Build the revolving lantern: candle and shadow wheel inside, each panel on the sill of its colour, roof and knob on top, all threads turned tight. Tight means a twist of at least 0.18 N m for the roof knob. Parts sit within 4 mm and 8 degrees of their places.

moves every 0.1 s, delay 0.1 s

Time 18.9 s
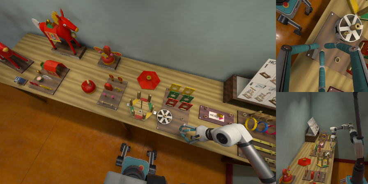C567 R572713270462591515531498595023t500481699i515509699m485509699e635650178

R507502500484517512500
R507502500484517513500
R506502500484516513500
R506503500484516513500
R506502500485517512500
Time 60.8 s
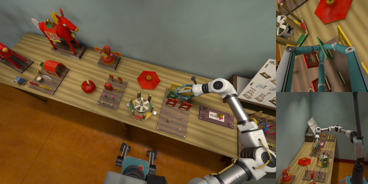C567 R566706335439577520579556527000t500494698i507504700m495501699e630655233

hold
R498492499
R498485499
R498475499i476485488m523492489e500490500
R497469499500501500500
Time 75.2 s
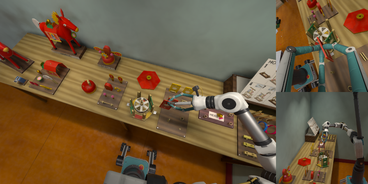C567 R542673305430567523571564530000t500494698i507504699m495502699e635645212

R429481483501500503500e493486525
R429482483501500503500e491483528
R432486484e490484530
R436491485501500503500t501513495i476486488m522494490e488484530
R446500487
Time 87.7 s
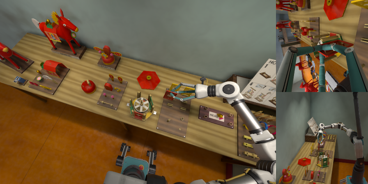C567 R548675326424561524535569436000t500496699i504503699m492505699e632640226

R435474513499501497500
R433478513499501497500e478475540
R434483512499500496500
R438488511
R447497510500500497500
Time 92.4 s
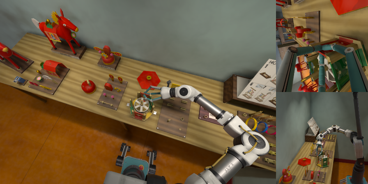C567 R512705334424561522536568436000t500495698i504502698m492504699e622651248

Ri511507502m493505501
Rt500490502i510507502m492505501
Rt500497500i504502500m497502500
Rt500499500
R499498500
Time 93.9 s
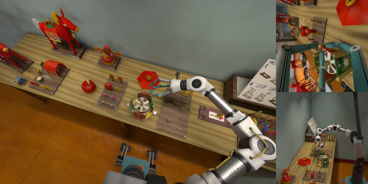C567 R528687340424560524545576453024t500482700i516509699m484509699e625646243

R564498517520486496500e507513488
R565500514520486496500
R566501510520487496500
R566501506520487495500
R566501502520487495500
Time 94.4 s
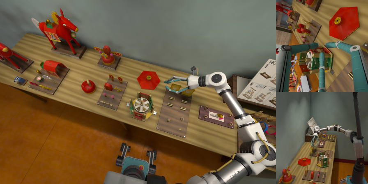C567 R551687345423558525555581480024t500482700i516509699m484509699e627650239

R566501498520486495500
R566501495519486495500e503508493
R566503492519486495500e502508494
R563506491519487496500e502507496
R558511490518488496500
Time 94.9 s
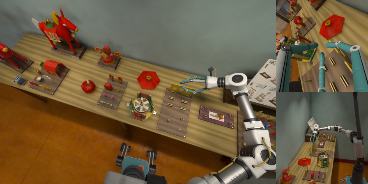C567 R577688344422556526561579512024t500482700i516509699m484509699e629654235

R548516492514490497500
R536520494511493497500
R521519496
R511516497
R504510498501499499500
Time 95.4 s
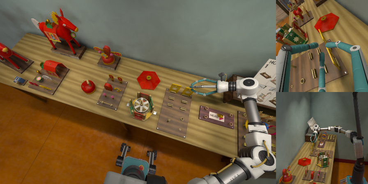C567 R594695341421555527561573532024t500482700i516509699m484509699e629658234

hold
hold
hold
hold
R498504500500499500500
R499510501
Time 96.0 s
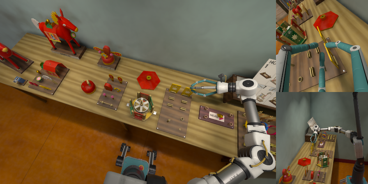C567 R594697341421555526561572532024t500482700i516509699m484509699e629658234

R499518502
R499522502500499500500
R499520501
R499516500
hold
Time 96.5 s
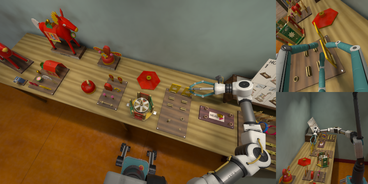C567 R594704342420555525560573533024t500482700i516509699m484509699e628661236

hold
R498500499
Rt500503500i498499500m502499500
Rt500505500i496498500m504497500
Rt500505500
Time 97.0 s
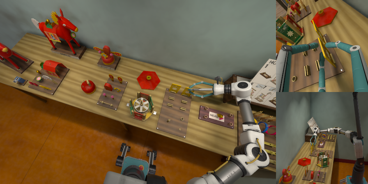C567 R594706342420555525560572533019t500485700i514508699m486508699e628662236

Rt500505500i496498500m504498500
Rt500505500i496498500m504498500
Rt500505500i496498500m504498500
Rt500505500i496498500m504498500
Rt500505500i496498500m504498500
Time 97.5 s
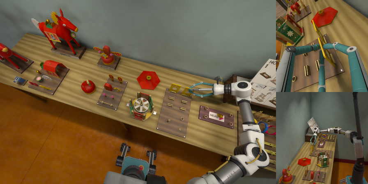C567 R594706342420555525560572533006t500492700i509505700m491505700e628662236

Rt500501500i501500500m505497500
Rm505497500
Rt500503499i497498499m502499499
Rt500510497i488493496m509495496
Rt500516494i480489492m517491491
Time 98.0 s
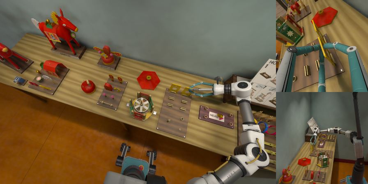C567 R594706342420555525560572533002t500495700i509505700m494503700e628662236

Rt500519492i476486488m522487488
Rt500517492
Ri476486489
hold
hold
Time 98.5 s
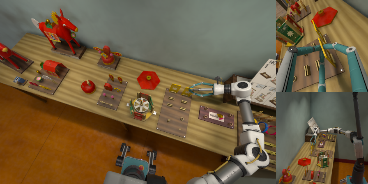C567 R594706342420555525560572533000t500496698i508505699m496503699e628662236

R499492499
R499484499
R498474499
R496467497501499500500
R488459494501496499500
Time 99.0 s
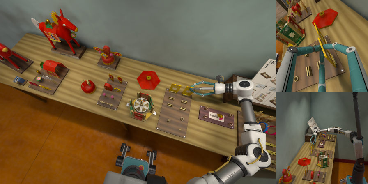C567 R594700342420555525560572534000t500496698i508505699m496503699e628660236

R478454489500492499500e498482505
R464453482500486498500e497480508
R453457477500482498500e495482510
R445464473500479498500e494485512
R441469471500477498500
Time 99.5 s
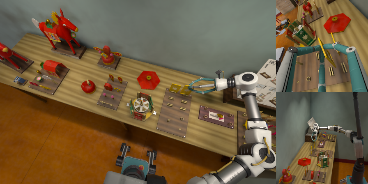C567 R581684335418557511555571544000t500496698i508505699m496503699e627653238

R438473469501476498500
R437475469501475498500
R436477468500475497500t500516494i477485489
R436477468500475497500e486489523
R435476469500476497500e484487525
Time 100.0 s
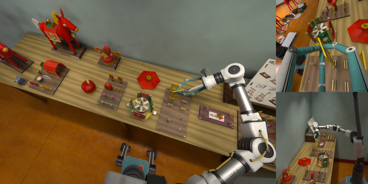C567 R557675322421559485540569560000t500496699i508504699m496503699e624649245

R435476468500476498500e482487527
R435477468500476498500
R436479468500476498500
R438482469501476498500
R441487471501478498500
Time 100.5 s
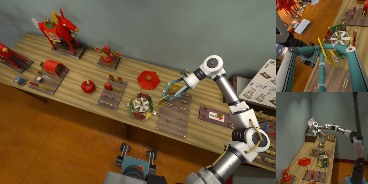C567 R535667309431562463523568570000t500496699i508504699m496503699e618644253

R450497475501481498500e476495526
R460506480500485499500
R474512486
R485513492500495500500
R494509496
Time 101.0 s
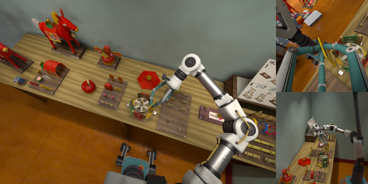C567 R519669300442563449508567574000t500496699i508504699m496503699e610643264

hold
hold
hold
hold
R497501500501501501500i476485488
R495502501502502502500
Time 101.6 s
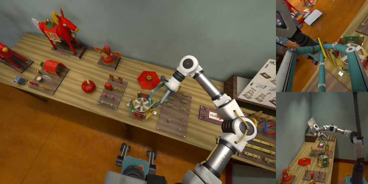C567 R519670300442563449507567574000t500496699i508504699m496503699e610644264

R495503501503502503500
R495503500
R496504500
R496504499
R497505498
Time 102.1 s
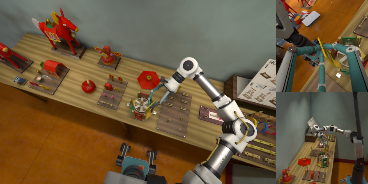C567 R517672300440563451507565576000t500496699i508504699m496503699e610645263

R497505498
R497506498
R497507498
R497508498
R498509498499500501500
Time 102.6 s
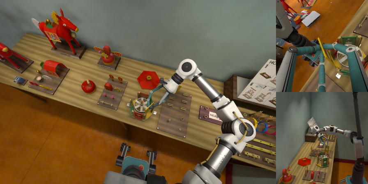C567 R517675300439563451507565576000t500496699i508504699m496503699e611647263

R501511501498500503500
R504514504496500505500
R506517506495500506500e501516500
R506520505495500506500
R504527503
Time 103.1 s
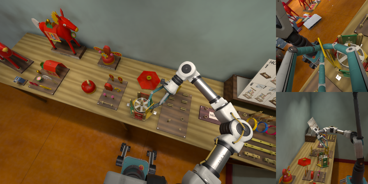C567 R518679301436558449503568573000t500496699i508504699m496503699e611651263

R502534501498500502500
R500540500
R499544500
R499542499e499518499
R499539499
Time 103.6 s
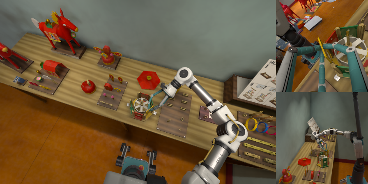C567 R519695301435554447501570571000t500496699i508504699m496503699e611660262

R499531499
R499524499
R499518499
R498512499
R498507499
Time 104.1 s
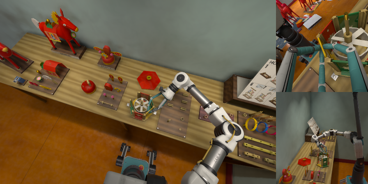C567 R519705301435554447501570571000t500496699i508504699m496503699e611664262

hold
hold
R499501499t500518493
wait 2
Rt500509497i487493495m511494496
Rt500499500i499500500m500500501
Ri501500500m499501500
Rt500499500i501501500m499501500
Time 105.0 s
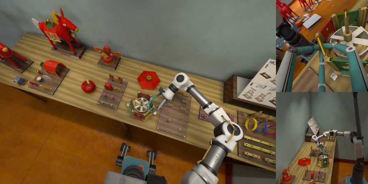C567 R519706302435554447501570571003t500493700i510504700m494502699e611664262

Rt500499499i501501499m498501499
Rt500498500i501502500m498501500
Rt500490500i506505500m493505500
Rt500489500i507505500m492505500
Rt500493500i504503500m494504500
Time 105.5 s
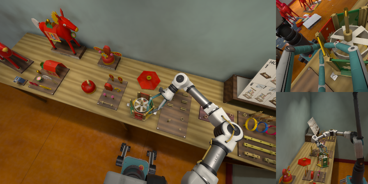C567 R519706301435555447501570571019t500484699i516508699m488507699e611665262

Rt500498500i500501500
R499495499i498500500
R499489499m499501500
R500478500500501500500
R503466500499502500500
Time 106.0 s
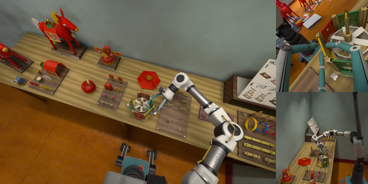C567 R519704301435555448502570571023t500482699i516509699m485509699e611664261

R508460501497505499500e506483496
R516459502494508498500e510482491
R524465504491513498500e515485485
R531473506489516498500
R535482507488519498500
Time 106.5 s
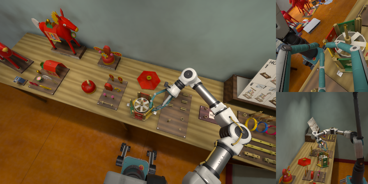C567 R525690303429552452511576564023t500482699i516509699m485509699e616657257

R538488507487520498500
R539494506486521498500
R539497507486521498500
R538500508486521497500
R536500509486521497500e514498476
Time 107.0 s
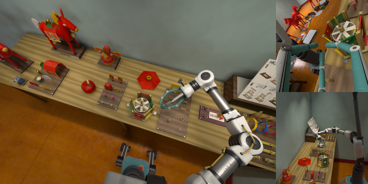C567 R540687307419546464529585544023t500482699i516509699m485509699e623657246

R535500511486521497500
R533500512486521497500
R530500515487521497500
R528501517486521497500
R526500519487521497500
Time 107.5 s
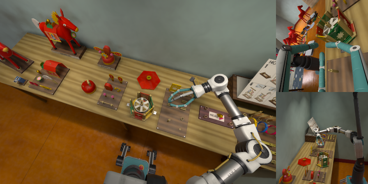C567 R553688314412544480541590517023t500482699i516509699m485509699e627657239

R524499521487521497500
R522499523487521497500
R520499526486521497500
R517499528486521497500
R515499530486521497500e499494502
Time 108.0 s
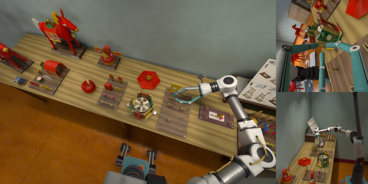C567 R562688325411545497545588487023t500482699i516509699m485509699e628656236

R513499532486521497500
R512499533487522497500
R511499534487522497500
R511499534487522497500
R510501533487520497500
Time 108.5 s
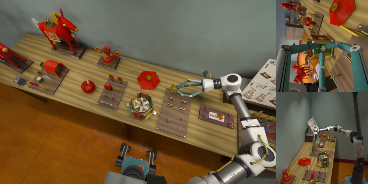C567 R567688337413549512541583461023t500482699i516509699m485509699e628653237

R508505532488519498500
R507511527490516498500
R506517522492514498500
R504520515494510498500
R501519509e496504506
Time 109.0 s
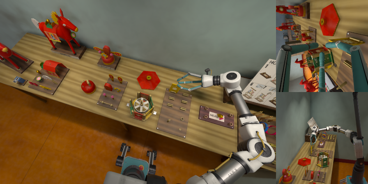C567 R571693350419554524531574440023t500482699i516509699m485509699e626653241

R500514504
hold
R499503499500501500500
hold
hold
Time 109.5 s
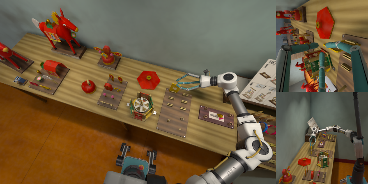C567 R571697352420554526530573438023t500482699i516509699m485509699e625654242

hold
R499504499
R499510499
R499518499500501500500
R499521499
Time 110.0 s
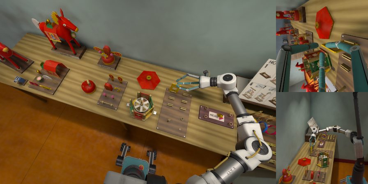C567 R571700352420554526529573438023t500482699i516509699m485509699e625655242

R499520498
R499515499
R499509499
hold
hold
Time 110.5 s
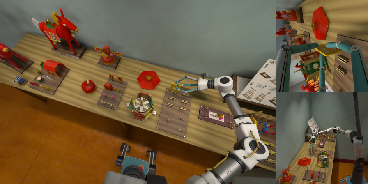C567 R571706352420554526529573438023t500482699i516509699m485509699e625658242

Rt500502500i498499500m501499500
Rt500504500i496498500m503498500
Rt500504500i496498500
Rt500504500i496498500m503498500
Rt500504500i496498500m503498500
Rt500504500i496498500m503498500
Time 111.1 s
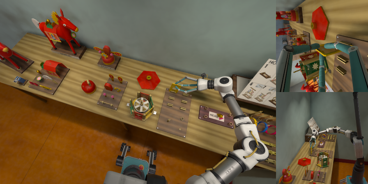C567 R571707352420554526529573438013t500487699i511507699m488507699e625658242

Rt500504500i496497500m503498500
Rt500504500i496497500m503498500
Rt500504500i496497500m504498500
Rt500505500i495498500m499501500
Rt500505500i499500500
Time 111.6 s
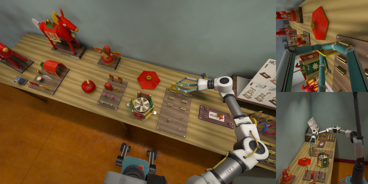C567 R571707352420554526529573438004t500492700i506503700m491505700e625658242

Rt500506497i491495496m509495496
Rt500511494i484490491m519489492
Rt500516492i477486488m524486489
Ri478487489
hold
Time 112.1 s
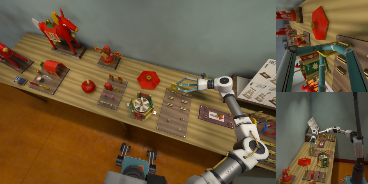C567 R572707352420554526529573438000t500496698i504502699m492504699e625658242

hold
R498492499
R498484499
R498475499
R496468498500499499500
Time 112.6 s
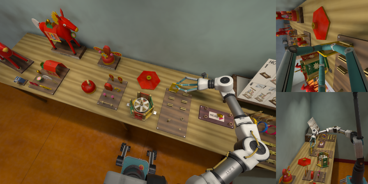C567 R571703352420554526529573438000t500496698i504502699m492504699e626656242

R488460497500496499500
R478454495500492499500e493480513
R463453492500486498500e488479520
R452457489500482498500e483479527
R442463487501478498500
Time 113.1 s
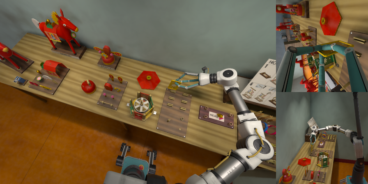C567 R562687349419556517537572442000t500496698i504502699m492504699e623649246

R437468486501476498500
R435472486501475498500
R433475486500475497500
R433476485500475497500e462485541
R432475484500475497500
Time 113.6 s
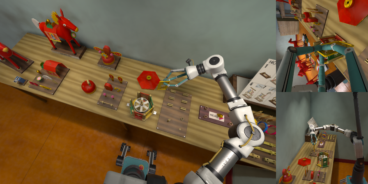C567 R537677342419558490557571458000t500496698i504502699m492504699e612643261

R432476484501475497500
R431476484501475498500
R431477485501475498500
R431478484500476498500e440487538
R434482485500477497500
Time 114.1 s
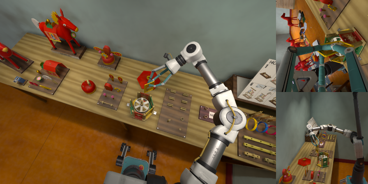C567 R512668335429561465569569480000t500496698i504502699m492504699e593637276

R439488485501479497500
R449498487501482498500
R461507490501486499500
R475512493500491499500
R486513496500495500500
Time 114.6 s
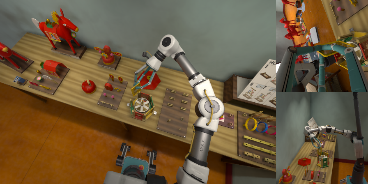C567 R494667330441563450574567498000t500496698i504502699m492504699e575635285

R493509497
R497505498
hold
hold
hold
hold
